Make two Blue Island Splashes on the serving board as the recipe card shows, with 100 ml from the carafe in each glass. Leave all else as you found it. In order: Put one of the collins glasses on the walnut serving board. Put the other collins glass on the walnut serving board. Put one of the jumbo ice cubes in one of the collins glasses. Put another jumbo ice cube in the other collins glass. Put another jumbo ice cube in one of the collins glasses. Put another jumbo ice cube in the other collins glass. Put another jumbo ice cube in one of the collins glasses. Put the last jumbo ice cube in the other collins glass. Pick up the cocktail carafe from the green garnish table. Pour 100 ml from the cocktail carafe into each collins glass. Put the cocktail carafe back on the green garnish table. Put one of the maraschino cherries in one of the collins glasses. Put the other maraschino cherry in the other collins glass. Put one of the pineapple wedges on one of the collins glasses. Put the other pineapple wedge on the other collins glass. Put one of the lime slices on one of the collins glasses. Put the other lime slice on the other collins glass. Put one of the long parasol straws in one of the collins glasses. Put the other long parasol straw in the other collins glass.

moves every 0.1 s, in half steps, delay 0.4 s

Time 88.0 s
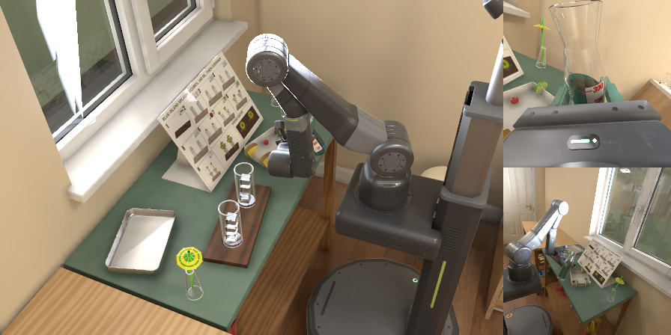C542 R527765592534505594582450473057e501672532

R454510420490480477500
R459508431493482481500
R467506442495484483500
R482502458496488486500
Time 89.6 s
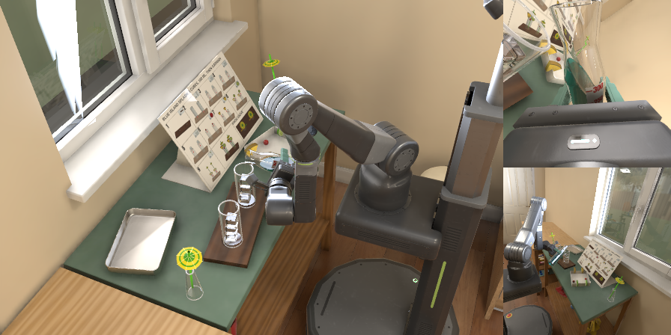C542 R507768553505507600543410505057e512673489

hold
hold
hold
hold
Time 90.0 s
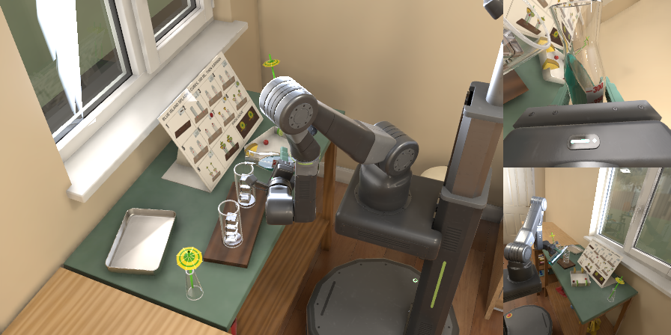C542 R507767553505506600537407504057e512673489

hold
R503498506
hold
hold
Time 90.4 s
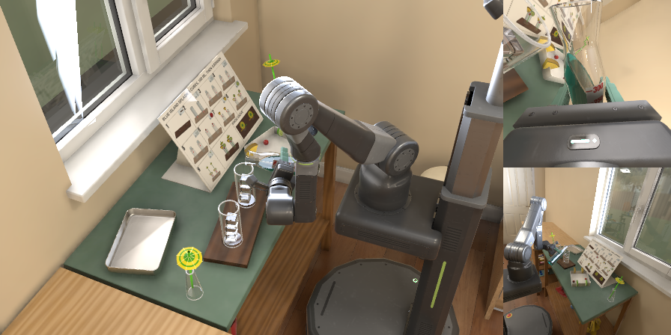C542 R507767553505506600536407504057e512673488

hold
hold
hold
hold
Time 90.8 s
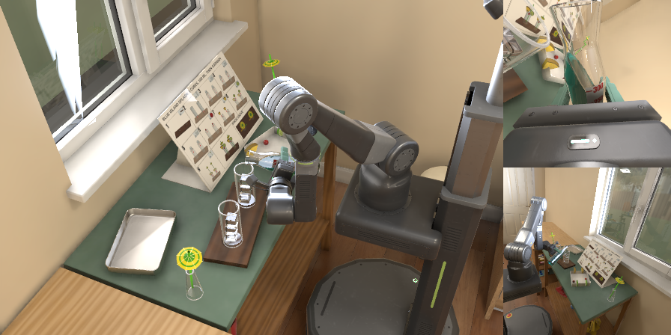C542 R507767553505506600536407504057e512673489

hold
hold
hold
hold
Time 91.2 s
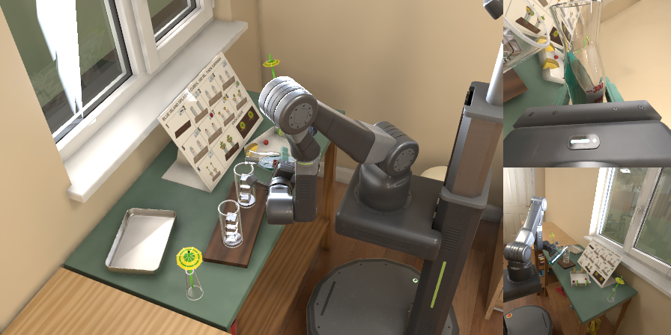C542 R507767553505506600536407504057e512673489

hold
hold
R502496502500500498500
R502494502501500494500
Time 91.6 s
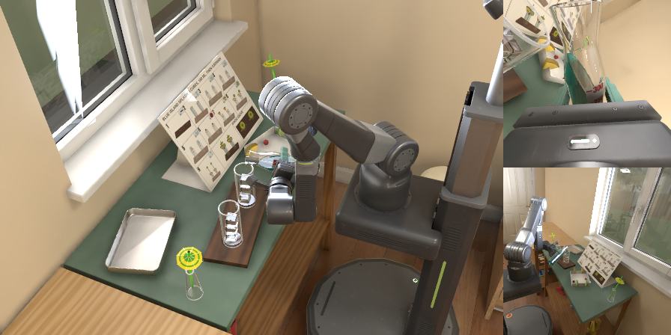C542 R507767553505506600536407504057e512673489

R504492501500500490500
R504490501500500488500
R504488501502500486500
R502488502502500484500
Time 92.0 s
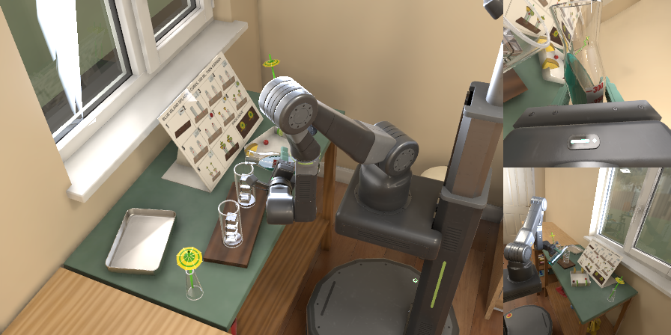C542 R507767553505506600536407504057e512673489

R502488500502500486500
R502490500502500490500
R502494502501500494500
R502496502499500496500
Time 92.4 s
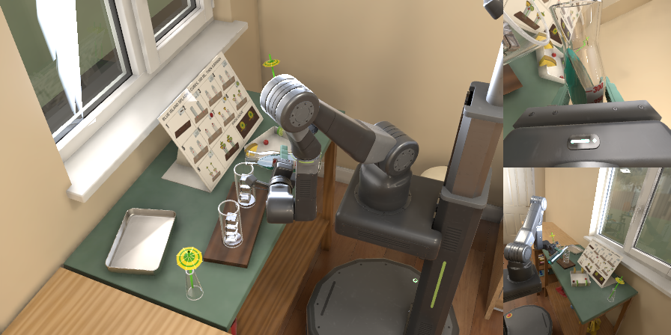C542 R508765553506505600528404503057e512672489

R502496502499500496500
R502494502501500496500
R502494502501500496500
R502496502501500496500
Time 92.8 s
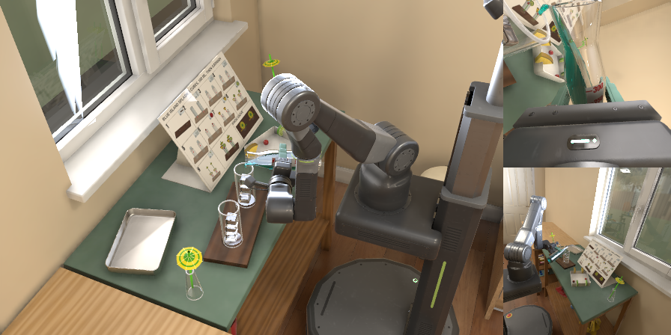C542 R508764553506503600520402502057e513672489

R502496502501500496500
R502494500499500496500
R502494500499500494500
R502494502
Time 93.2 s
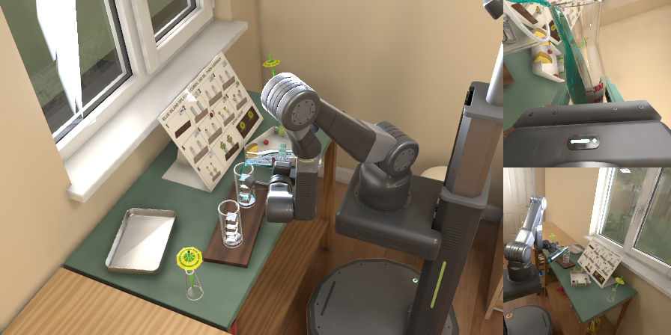C542 R508763553506503600518402502057e513671490

R502494502501500496500
R502494502501500496500
R502496502499500496500
R502496502499500496500
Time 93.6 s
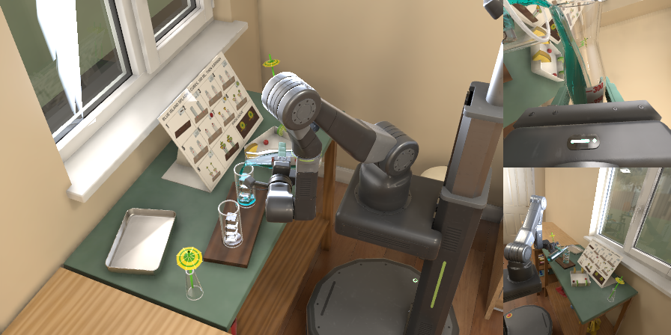C542 R508763553506503600515401502057e513671490

R502494502501500496500
R500494500501500496500
R500496500499500496500
R502496502
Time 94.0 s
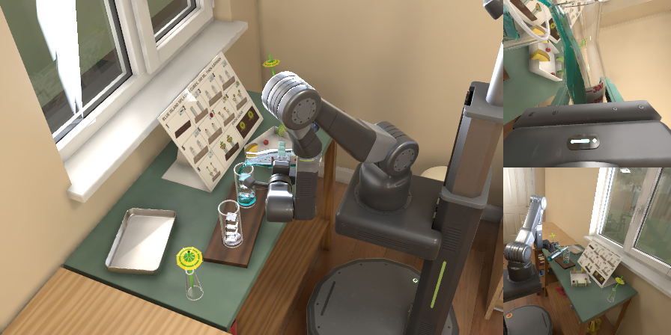C542 R508762553506502600512401501057e514671490

hold
hold
hold
hold
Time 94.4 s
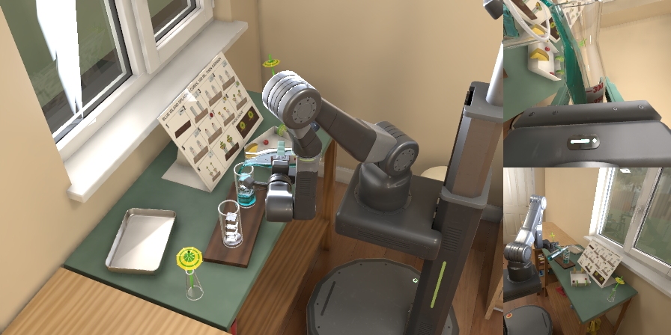C542 R507761553506502600509400501057e514670490

hold
hold
hold
hold
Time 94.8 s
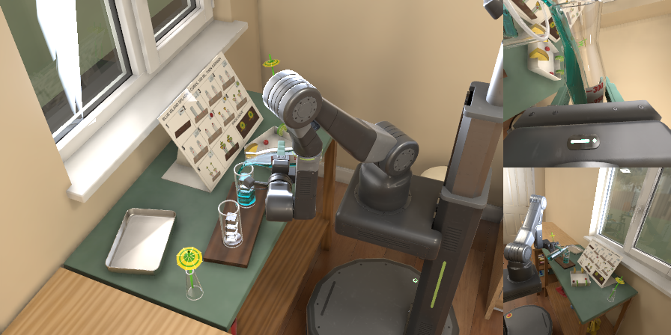C542 R507761553506502600509400501057e514670490

hold
R502500502500500502500
R502502502501500504500
R502504502499500506500
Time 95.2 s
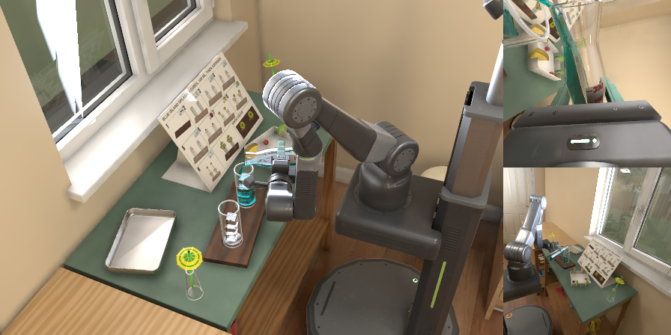C542 R507761553506502600509400501057e514670490

R502508502498500510500
R502508502498500514500
R502508500498500514500
R502508500498500512500
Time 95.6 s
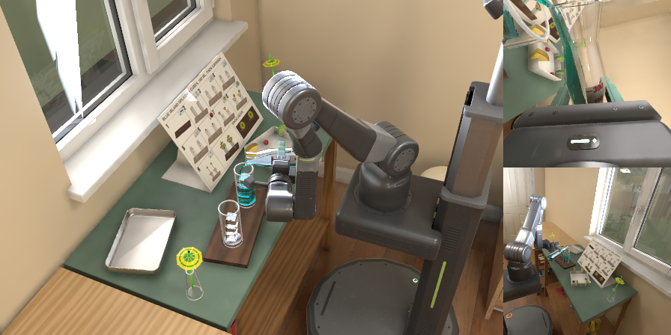C542 R508762553506502600511401501057e513671490

R502508502498500512500
R502506502500500510500
R502504502499500506500
hold
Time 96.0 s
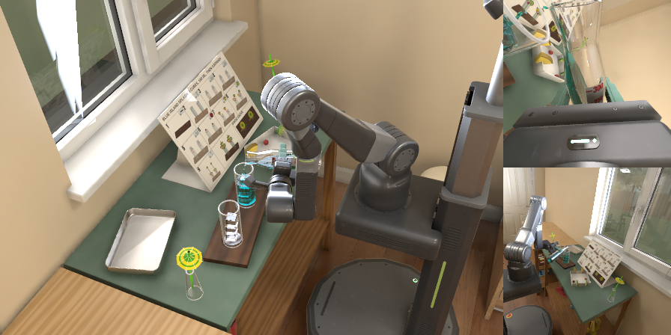C542 R507763553506503600520402502057e513672489

R502498502500500500500
hold
hold
hold
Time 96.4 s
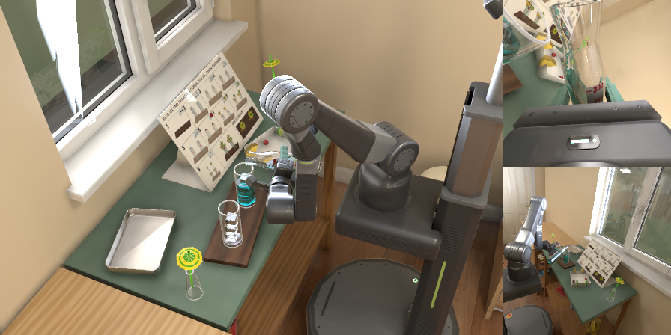C542 R508765553506505600529404503057e512673489

R499494492500498500500
R495492483500494500500
R492492471500490502500
R488492461500486502500
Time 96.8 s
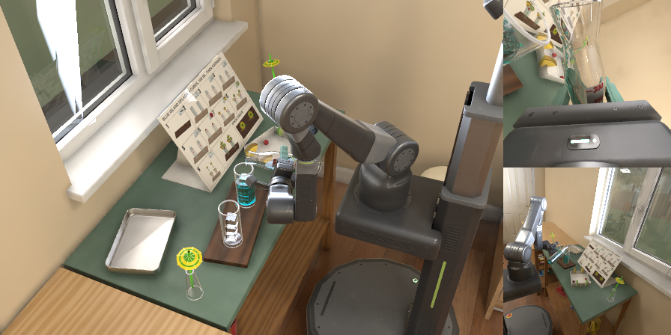C542 R508766553505505600529404503057e512673489

R480494448498482502500
R471498440498480502500
R466502436499478504500
R464506437499478504500
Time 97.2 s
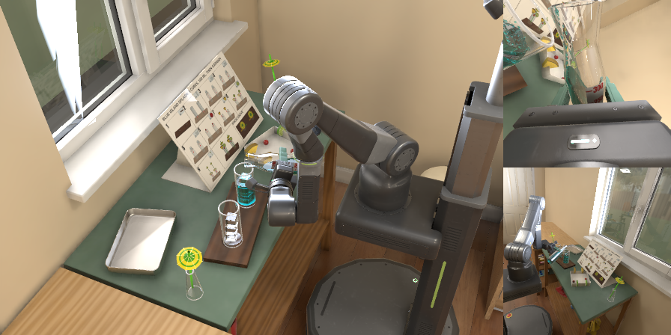C542 R506765551502505600530405504057e515672486

R467506442498480502500
R472506450500484502500
R478502463500486500500
R484500474502490498500
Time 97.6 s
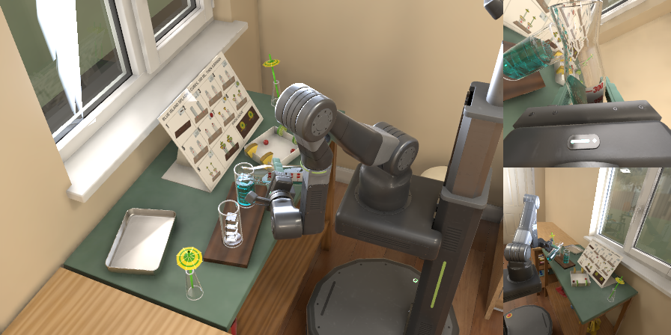C542 R501765538488506599532406509057e521672478

R492496487503494493500
R499492496504498489500
R504490501504500489500
R503492504505500491500
